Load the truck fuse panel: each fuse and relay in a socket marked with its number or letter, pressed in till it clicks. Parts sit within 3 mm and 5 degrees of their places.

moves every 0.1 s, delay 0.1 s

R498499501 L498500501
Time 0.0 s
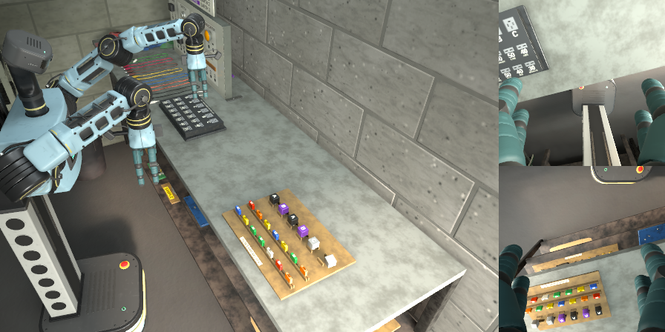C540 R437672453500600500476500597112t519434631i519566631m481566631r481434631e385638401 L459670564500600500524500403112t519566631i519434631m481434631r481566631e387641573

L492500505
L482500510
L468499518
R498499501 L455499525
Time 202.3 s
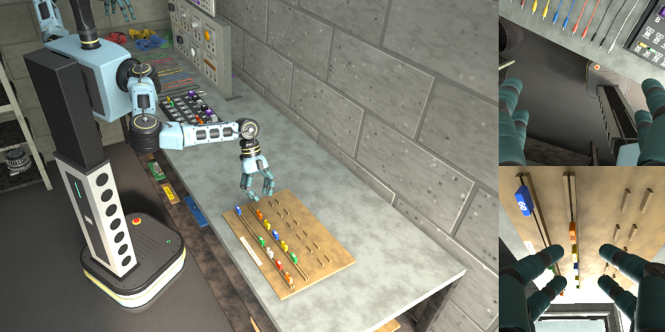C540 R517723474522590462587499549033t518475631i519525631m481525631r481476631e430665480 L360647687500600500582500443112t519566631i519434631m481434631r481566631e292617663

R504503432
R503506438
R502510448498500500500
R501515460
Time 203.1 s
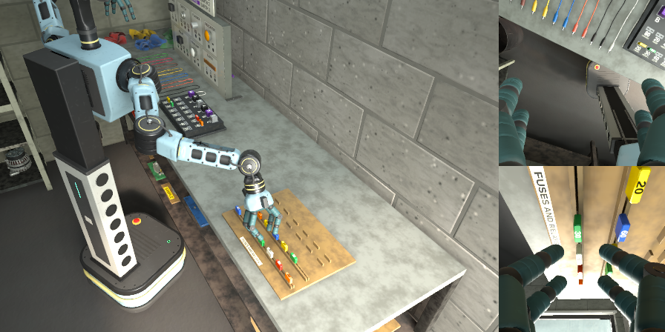C540 R520730443522589461587500549033t518475631i519525631m481525631r481476631e434668482 L360647687500600500582500443112t519566631i519434631m481434631r481566631e292617663

hold
hold
hold
R498506500t500506499i500495500m500496500r500504500
R497513499500500499500
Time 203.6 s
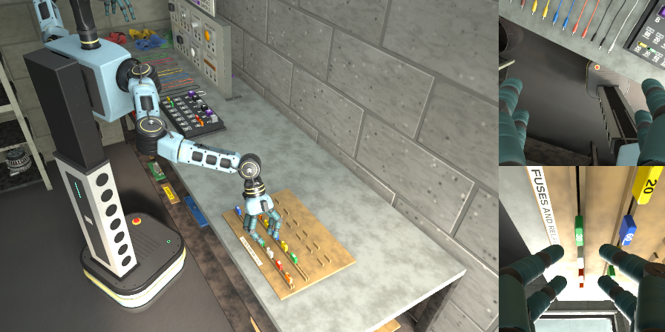C540 R520731443522589460587500549033t518475631i519524631m481525631r481476631e434668482 L360647687500600500582500443112t519566631i519434631m481434631r481566631e292617663

R497516499t500505500r500504500
R497513499t500504500i500495500m500496500r500504500
R498507500t500504500i500495500m500496500r500504500
R498503500t500505500i500495500r500504500
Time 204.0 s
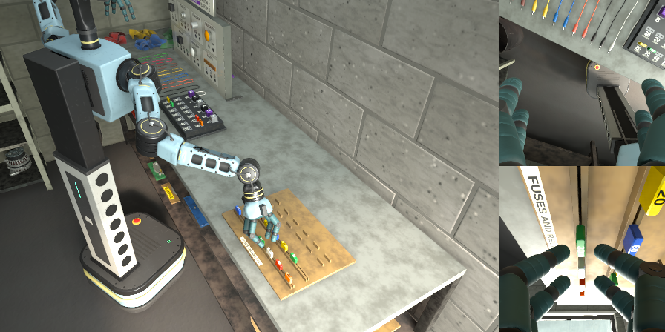C540 R519736442523589460587499549020t518482631i519519631m481520631r481481631e434670482 L360647687500600500582500443112t519566631i519434631m481434631r481566631e292617663

Rt500504500i500495500m500496500r500504500
Rt500504500i500495500m500496500r500504500
Rt500504500i500495500r500504500
Rt500504500i500495500m500496500r500504500
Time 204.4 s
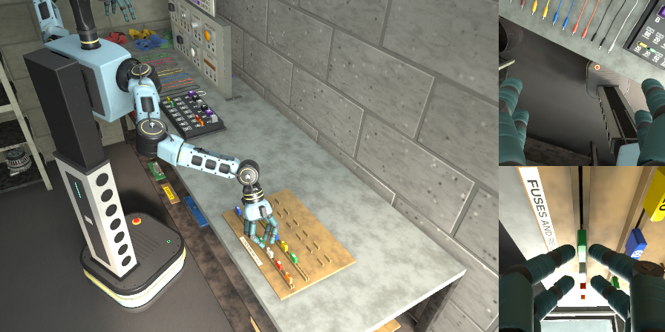C540 R519736442523589460587499549009t518487631i519513631m481516631r481485631e434670482 L360647687500600500582500443112t519566631i519434631m481434631r481566631e292617663

Rt500504500i500495500m500496500r500504500
Rt500499500i500501500r500504500
Ri500501500m500496501r500504501
R499499500m500496500r500504500
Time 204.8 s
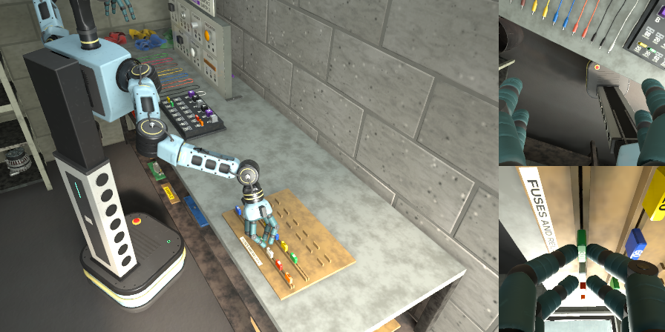C540 R519736442523589460587499549007t518488631i519512632m481512631r481490631e434670482 L360647687500600500582500443112t519566631i519434631m481434631r481566631e292617663

R499494500m500496500r500505500
R499489500m500495500r500505500
R499481500
R499475500t500507498i500489496m500491496r500509496e496494498
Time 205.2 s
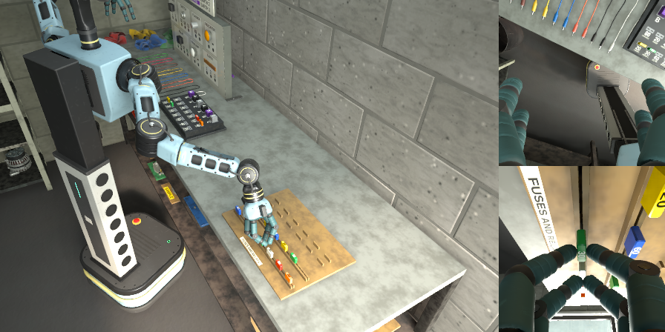C540 R519734442523589460587499549008t518488631i519512632m481508631r481494631e434669482 L360647687500600500582500443112t519566631i519434631m481434631r481566631e292617663

R499474500t500519490i500470483m500473483r500527482
R499477500t500503499i500494498m500493497r500508497
R499485500t500514493i500477487m500476486r500524485
Rt500525485i500463472m500462470r500538469
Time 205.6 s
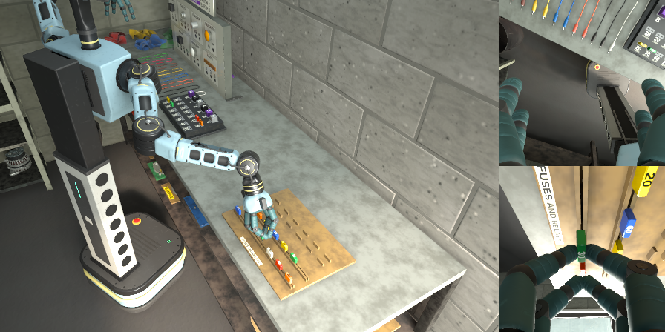C540 R519726442523589460587499549004t518489630i519509631m481506631r481495631e432667481 L360647687500600500582500443112t519566631i519434631m481434631r481566631e292617663

Rt500530480i500458464m500457461r500543460
Rr500542460
R499499500
Rt500528481
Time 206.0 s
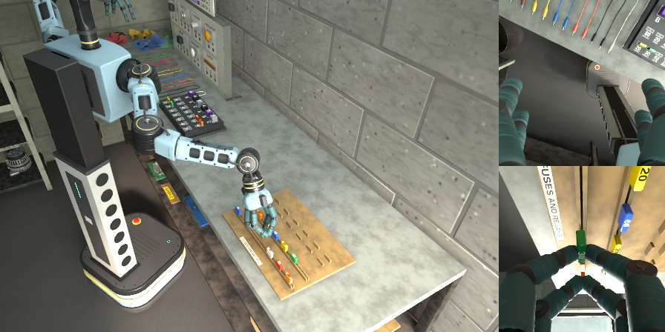C540 R519725442523589460587499549001t518491629i519509630m481505631r481496631e432666481 L360647687500600500582500443112t519566631i519434631m481434631r481566631e292617663

R500495504
R500489510
R500485521
R501486534
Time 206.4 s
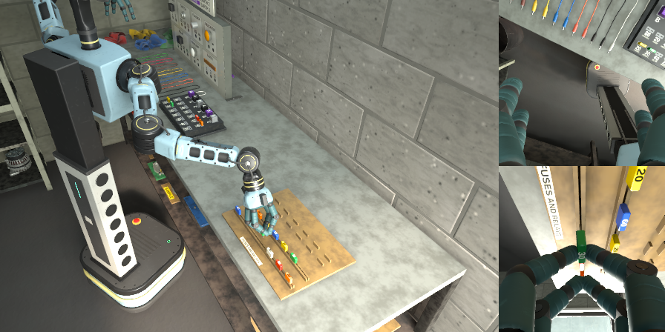C540 R519724444523589460587500549001t518491629i519509630m481505631r481496631e432665481 L360647687500600500582500443112t519566631i519434631m481434631r481566631e292617663

R501489548
R501493559e499500500
R500496566e500500500
R499498570501500499500e504501501
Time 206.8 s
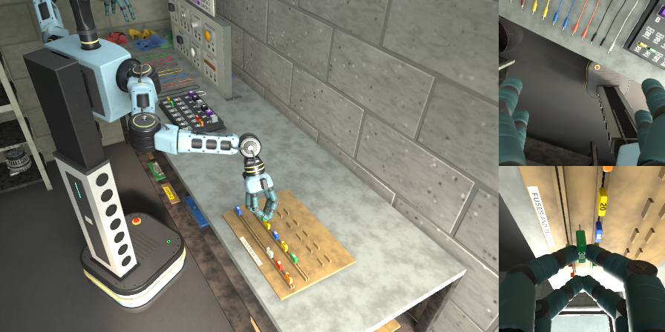C540 R520720460523589460587499549001t518491629i519509630m481505631r481496631e431664480 L360647687500600500582500443112t519566631i519434631m481434631r481566631e292617663

R497499571e509501502
R496500572e513500503
R494500571e516501504
R492500571e519502505
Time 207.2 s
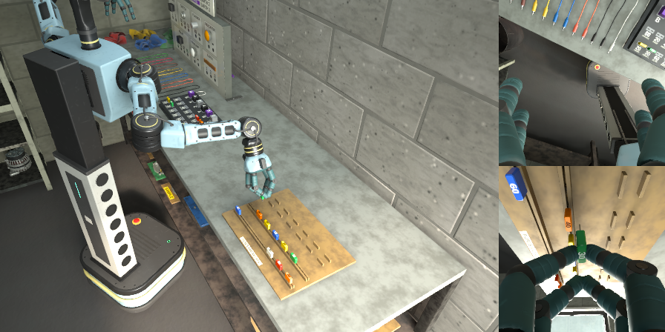C540 R519720484524589460587498549001t518491629i519509630m481505631r481496631e434664481 L360647687500600500582500443112t519566631i519434631m481434631r481566631e292617663

R489500571501499500500
R487500571
R485500570
R484500570501500500500e532502513
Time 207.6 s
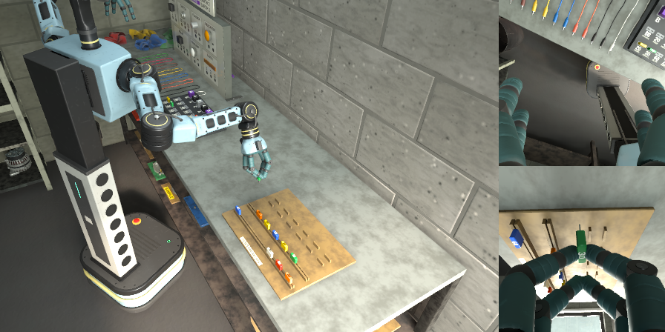C540 R515720507525589461587498550001t518491629i519509630m481505631r481496631e442664484 L360647687500600500582500443112t519566631i519434631m481434631r481566631e292617663

R482499569e534501515
R480499569502500500500t501527482i500458463e537502520
R477499568e539499523
R475500567
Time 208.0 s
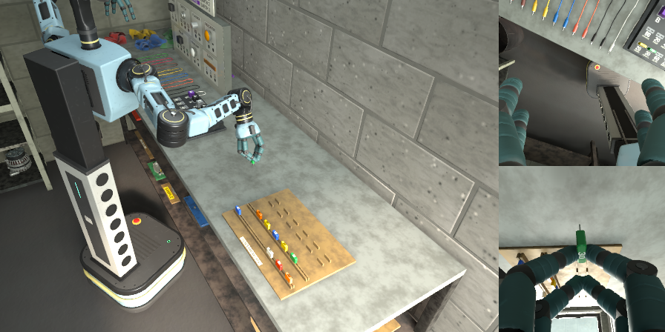C540 R509720530525589461587497550001t518491629i519509630m481505631r481496631e454664490 L360647687500600500582500443112t519566631i519434631m481434631r481566631e292617663

R473500566501500500500
R471500565
R469500565
R467500564501500500500
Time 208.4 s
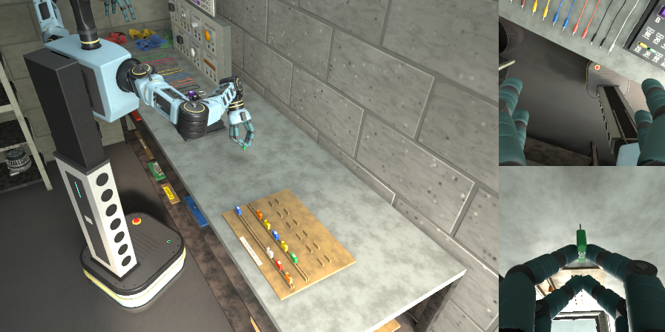C540 R500720553525589462587497550001t519491629i519509630m481505631r481496631e469661502 L360647687500600500582500443112t519566631i519434631m481434631r481566631e292617663

R465499563
R463500562
R461500560501500500500e530484566
R460500559e524484571
